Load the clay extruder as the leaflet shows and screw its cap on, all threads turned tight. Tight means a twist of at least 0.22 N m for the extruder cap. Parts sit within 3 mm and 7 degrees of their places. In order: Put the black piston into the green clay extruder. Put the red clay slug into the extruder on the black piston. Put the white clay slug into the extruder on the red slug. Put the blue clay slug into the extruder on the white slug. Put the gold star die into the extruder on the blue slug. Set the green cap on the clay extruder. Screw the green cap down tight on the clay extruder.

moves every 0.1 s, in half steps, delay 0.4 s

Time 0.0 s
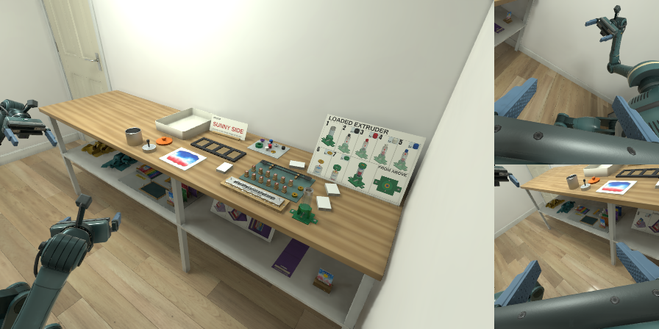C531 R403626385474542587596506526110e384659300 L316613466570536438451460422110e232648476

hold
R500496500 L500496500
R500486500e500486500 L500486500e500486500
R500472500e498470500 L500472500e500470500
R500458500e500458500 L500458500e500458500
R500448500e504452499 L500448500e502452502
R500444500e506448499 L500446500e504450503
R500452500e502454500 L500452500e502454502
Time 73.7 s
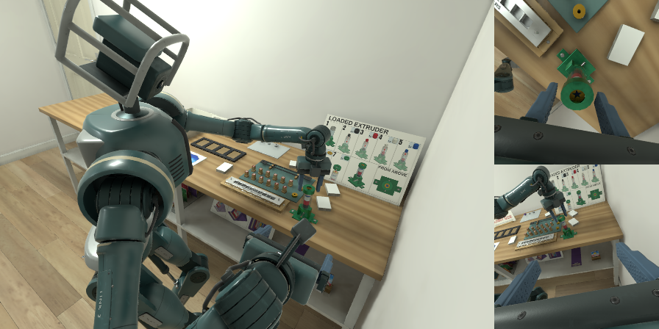C531 R529593336544542580586506449110e455626291 L564641447500600500600500507055e503603486

hold
hold
hold
L498500500500508500500
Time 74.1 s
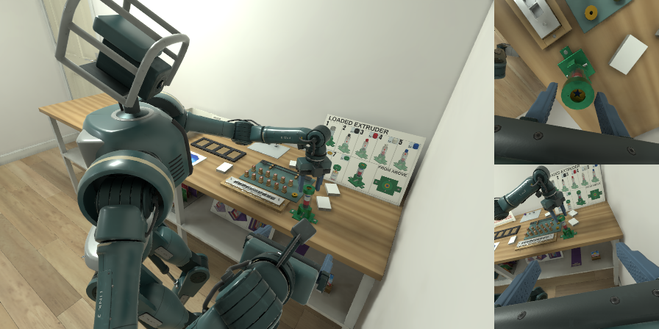C531 R529593336544542580586506449110e455626291 L564641447500600500598500518055e503604485

L498500500500544500500
L498502500500584502500
L500502500500604502500
L500502500502608502500
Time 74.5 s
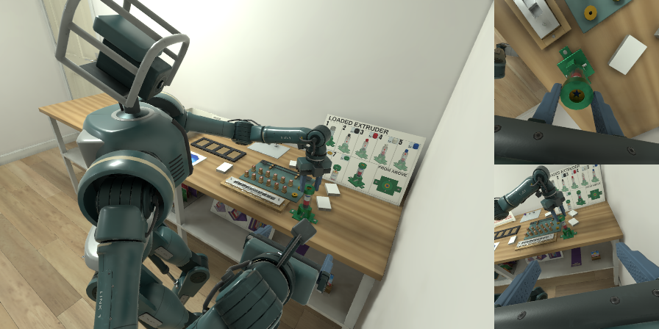C531 R529593336544542580586506449110e455626291 L565641447500600500598500518044e503604485

L500502500502608502500
L500502500502608502500
L500502500502608502500
L500502500502606502500
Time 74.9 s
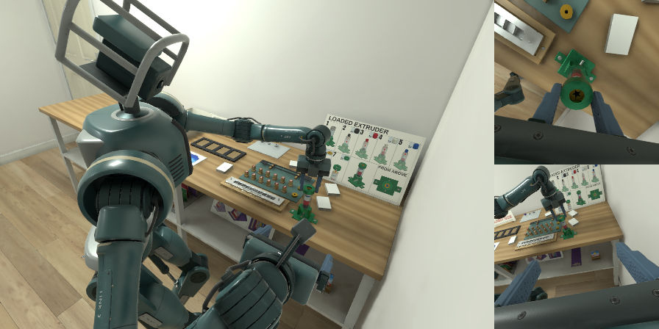C531 R529593336544542580586506449110e455626291 L564641447500600500595500469044e503602486

L500502500502608502500
L500502500502610502500e502498498
L502502498502608502500
L502502498502608500500
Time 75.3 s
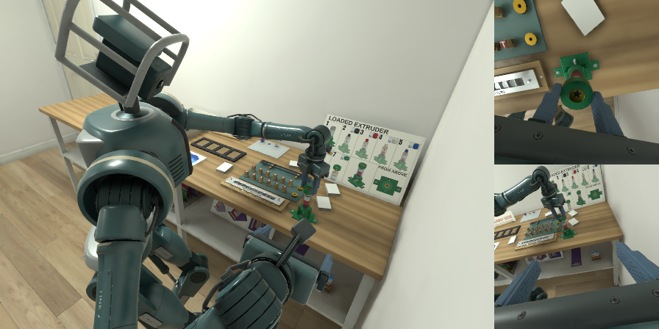C531 R529593336544542580586506449110e455626291 L564641447500600500545500411044e503600488

L502502498502608500500
L500502498502608500500
L500502498502608500500
L500502498500608500500
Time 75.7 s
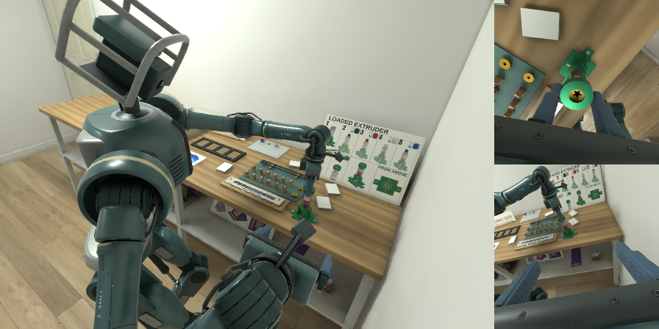C531 R529593336544542580586506449110e455626291 L564641447500600500469500405044e503598488

L499502496500608500500
L499502496500608502500
L499502496500608502500
L497502496500606502500
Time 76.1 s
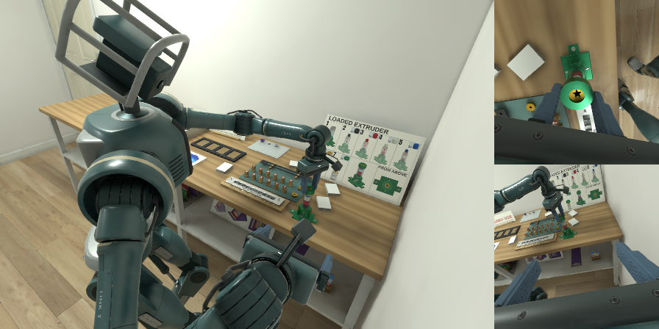C531 R529593336544542580586506449110e455626291 L564641447500600500411500455044e503596489

L497502496500606502500
L497502496502608502500
L498502498502610502500
L498502498502608502500e500504498
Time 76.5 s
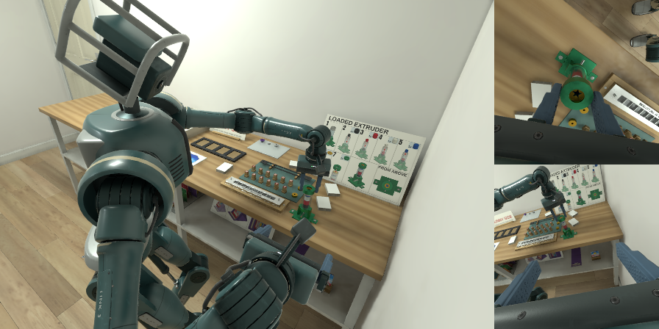C531 R529593336544542580586506449110e455626291 L565641447500600500405500532044e504594490

L498502498503608504500
L496502499503600504500
L496502499502566502500
L496502499502524502511
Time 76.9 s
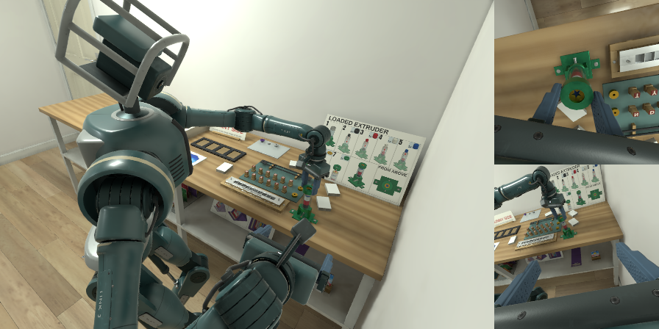C531 R529593336544542580586506449110e455626291 L565641447501600500455501590044e504592490

hold
hold
hold
L502498502500492500500
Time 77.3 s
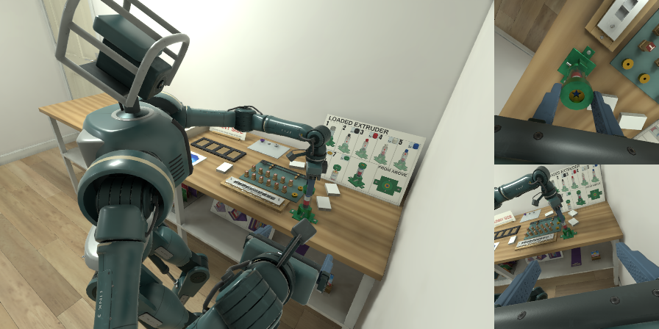C531 R529593336544542580586506449110e455626291 L565641447501600499520501598044e504592490

L502498502500456500500
L500500500500418498500
L500502500500398498500
L500500500498392498500
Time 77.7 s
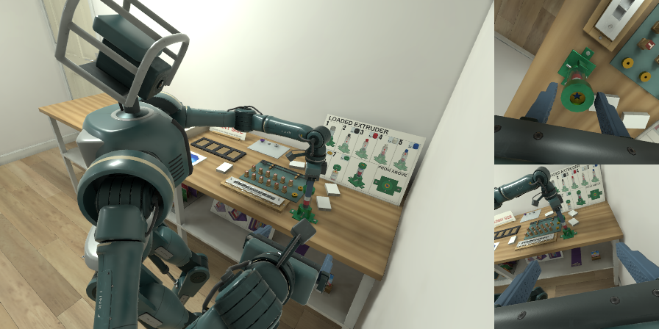C531 R529593336544542580586506449110e455626291 L564642447500600500521500598055e504593490

L500500500498390500500
L500500500500392500500
L500500500500392500500
L500500500500392498500
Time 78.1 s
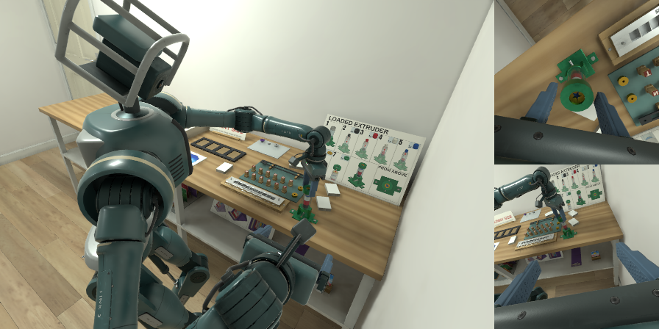C531 R529593336544542580586506449110e455626291 L564642447500600500473500596055e504593490

L500500500500392498500
L500500500498392498500
L500500500498394498500
L500500500500392500500
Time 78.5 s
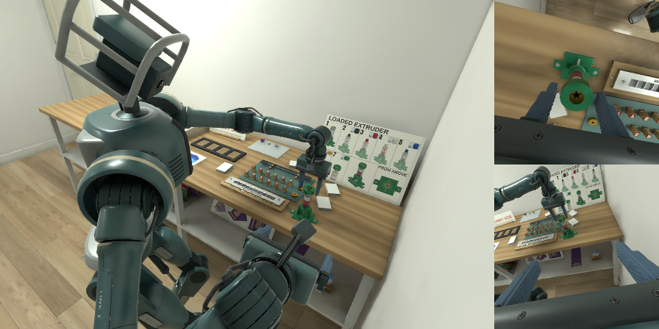C531 R529593336544542580586506449110e455626291 L564641447500600500412500548055e504594489

L500500500500392500500e499514494
L500500500500394498500
L500500500500394498500
L500498500498392500500
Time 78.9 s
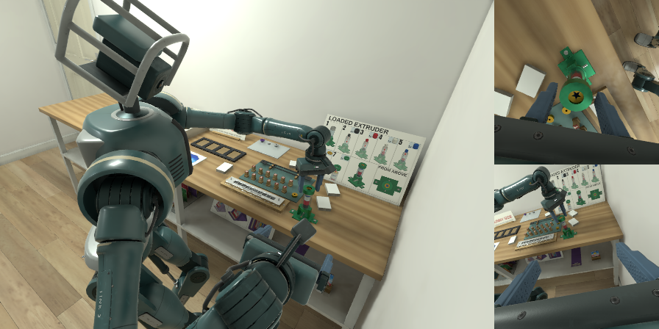C531 R529593336544542580586506449110e455626291 L564641447500600500407500462055e504596489

L500500498498392500500
L500502498500394498500
L500500500500394498500
L500500500500394500500
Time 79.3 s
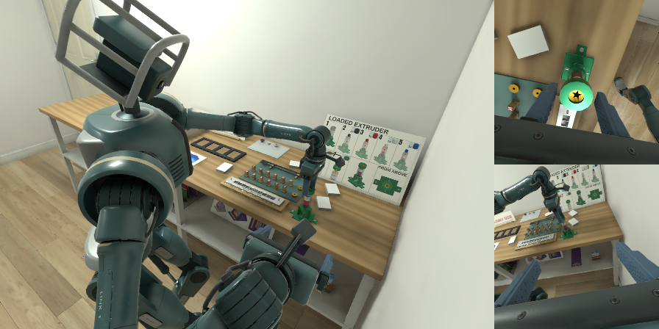C531 R529593336544542580586506449110e455626290 L564641447500600500452500412055e503598488

L500500500500394500500
L500500500500392500500e497514492
L500500500498392498500
L500500500500392498500
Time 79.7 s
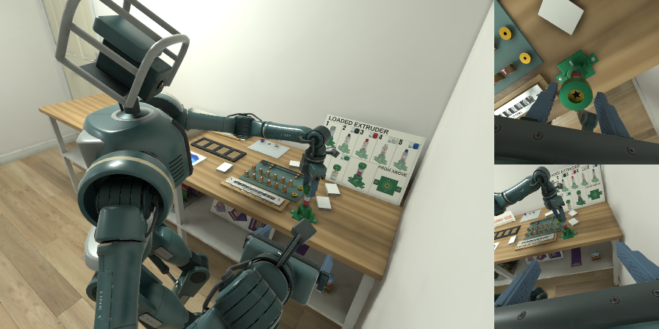C531 R529593336544542580586506449110e455626290 L564642447500600500528500404055e503599488

L500500500500394500500
L500500498498400500500
L500500500500436500500
L500500500500476500500
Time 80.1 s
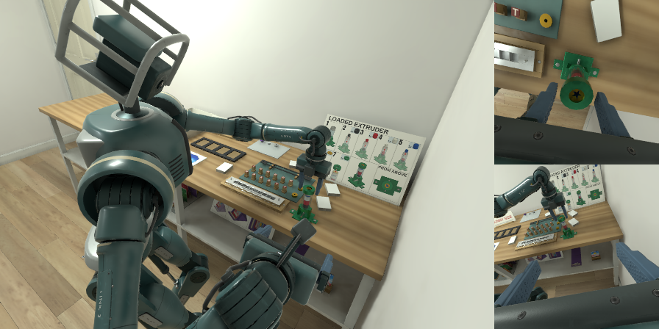C531 R529593336544542580586506449110e455626291 L564641447500600500588500452055e503602486

L500500500500496500500
hold
hold
L500500502500500500478
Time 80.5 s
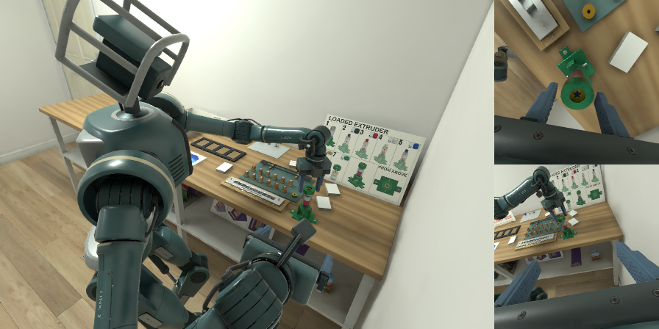C531 R529593336544542580586506449110e455626291 L564641447500600500599500517055e503604485

hold
L500500500
hold
L500500498500508500500
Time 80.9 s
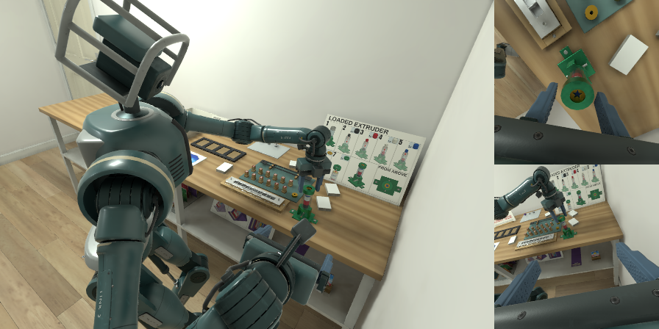C531 R529593336544542580586506449110e455626291 L564642447500600500598500518055e503604485

L500500498500544500500
L498500500500584500500
L498500500502604500500
L500500500502608502500e499492504
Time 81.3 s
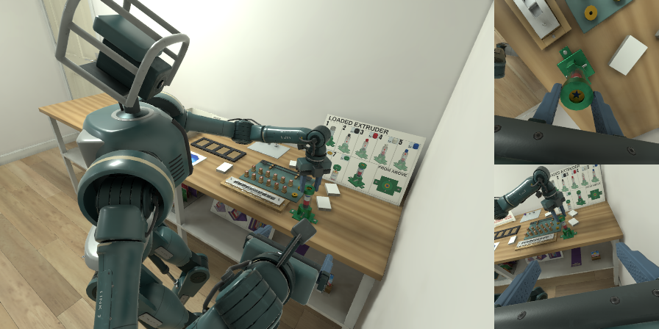C531 R529593336544542580586506449110e455626291 L565642447500600500599500516043e503604485

L500500500502608502500
L500500500502606502500
L500500500502608502500
L500500500502608502500
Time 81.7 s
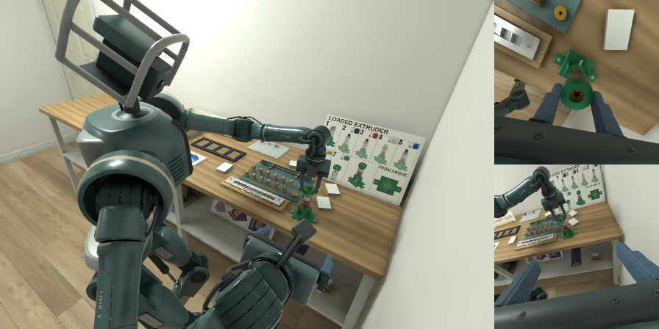C531 R529593336544542580586506449110e455626291 L564642447500600500591500459043e503602487

L502500500502606502500
L502500500502608502500
L502500498502610502500
L502500498502606502500
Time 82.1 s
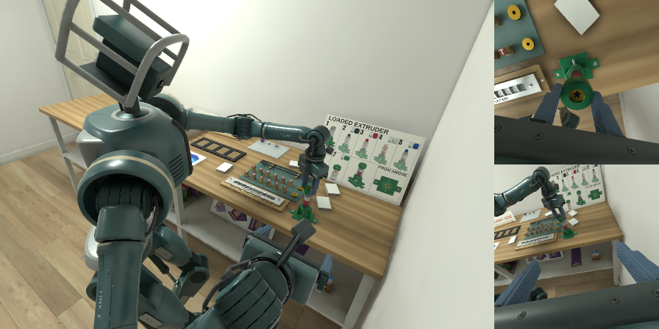C531 R529593336544542580586506449110e455626291 L564642447501600500536499407043e503600488

L502500498502608500500e502496498
L502500498502608500500
L502500498502608500500
L499500496502608500500
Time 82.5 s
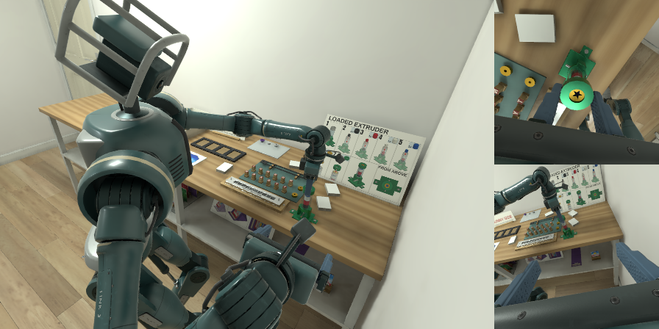C531 R529593336544542580586506449110e455626291 L564642447500600499460499409043e503598489

L499500496502606500500
L499500496500608500500
L499500496500608500500
L499500496500608500500
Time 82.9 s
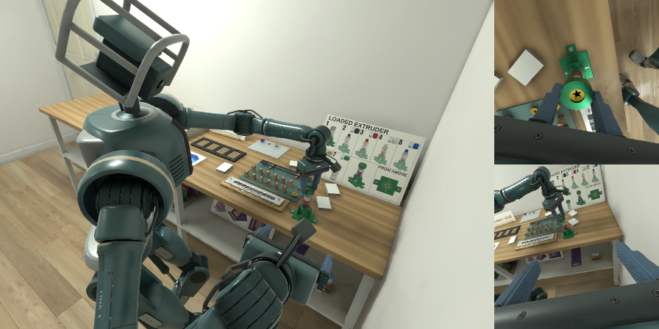C531 R529593336544542580586506449110e455626291 L564642447499600500407499464043e503596489

L497500496500608500500
L497500496500608500500
L497500496500608502500
L497500496500606502500
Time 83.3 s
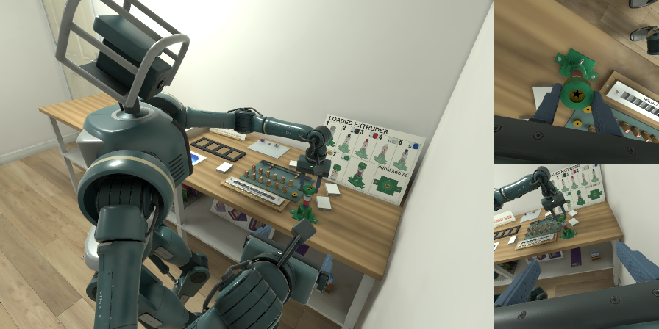C531 R529593336544542580586506449110e455626291 L565642447500600500413500549043e504594490

L496500499502608502500
L496500499502600502500e502500498
L496500499502564502500
L496500499502526502512
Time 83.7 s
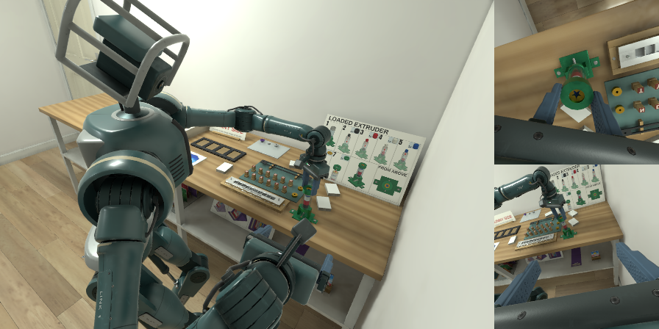C531 R529593336544542580586506449110e455626291 L565642447501600500464501593043e504592490

hold
hold
hold
L500500500500492500500
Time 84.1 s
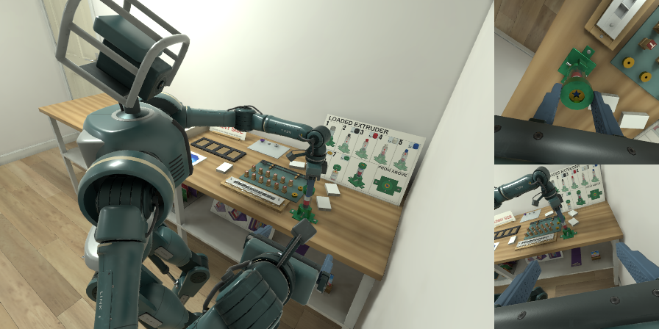C531 R529593336544542580586506449110e455626290 L565642447501600499522501598049e504592490

L500500500500456500500
L500500500500416500500
L500502500500396500500
L500500500500392498500
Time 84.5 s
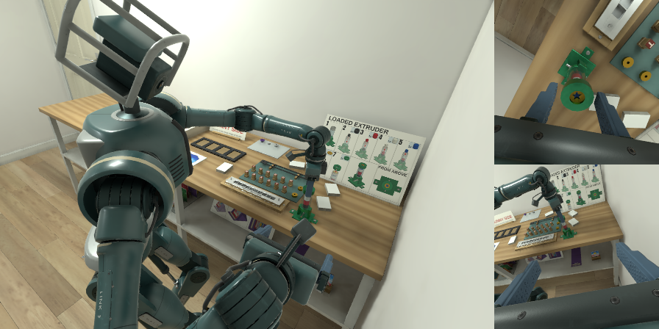C531 R529593336544542580586506449110e455626290 L564642447500600500521500598055e504592490

L500500502500392498500
L500500502498394498500
L500500500498394500500
L500500500500392500500
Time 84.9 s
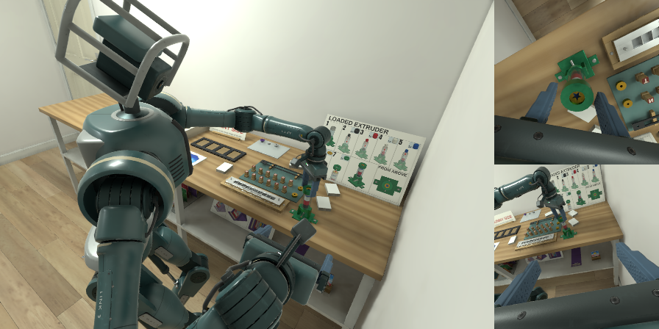C531 R529593336544542580586506449110e455626290 L564642447500600500462500593055e504593490

L500500498500392500500e497512496
L500500500500392498500
L500500500500392498500
L502500500500394498500
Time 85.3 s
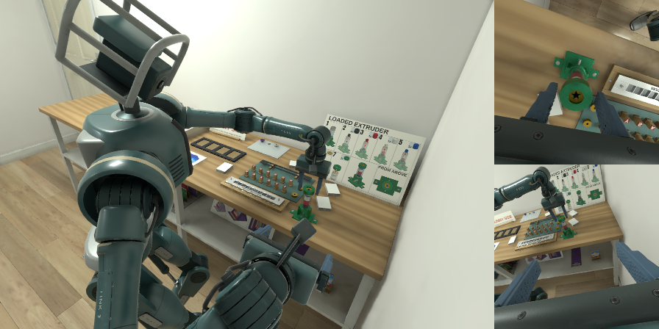C531 R529593336544542580586506449110e455626290 L564642447500600500408500540055e504594490

L500500500498394498500
L500500500498392498500
L500500500500392500500
L500500500500394500500
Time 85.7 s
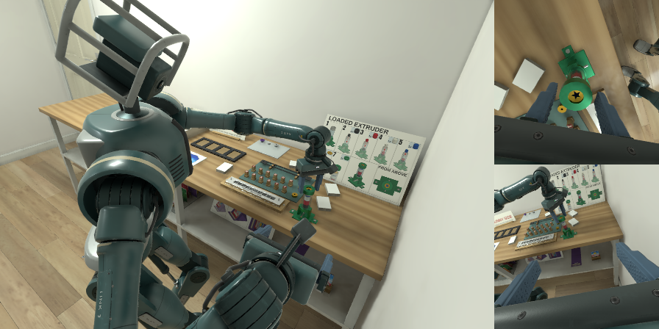C531 R529593336544542580586506449110e455626291 L564642447500600500407500463055e503596489

L500500500500392498500e499516494
L500500500500392498500
L500500498498394500500
L500498500498392500500
